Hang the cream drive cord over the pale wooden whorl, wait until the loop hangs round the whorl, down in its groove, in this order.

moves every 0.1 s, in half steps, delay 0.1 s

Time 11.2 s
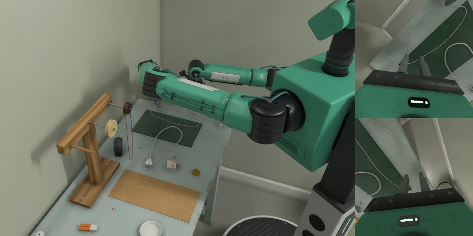C539 R527761590500600500564500577028e620712583 L484759590520598506530500404028e489669501

hold
hold
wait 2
R504498503 L505494497
hold
hold
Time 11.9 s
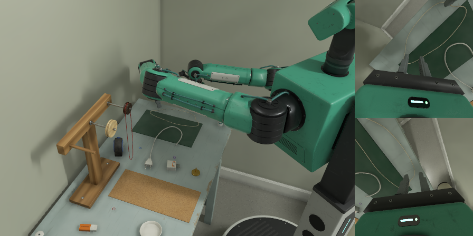C539 R526761590500600500563500577028e619712583 L484758590520598506530500404028e489669501

hold
R502506499500500500496
R503518501
R504534500500498500496
R504542500500498500496
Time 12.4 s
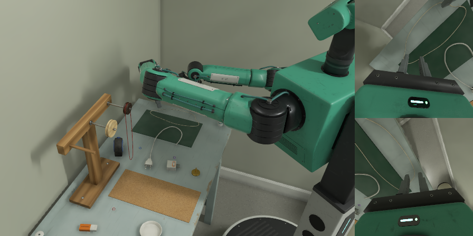C539 R526764591500600500563500577022e619712582 L484758590520598506530500404028e489669501

R503536501501498502496
R503526501501500502495
R504516498
R504508498
R502504499500500500496
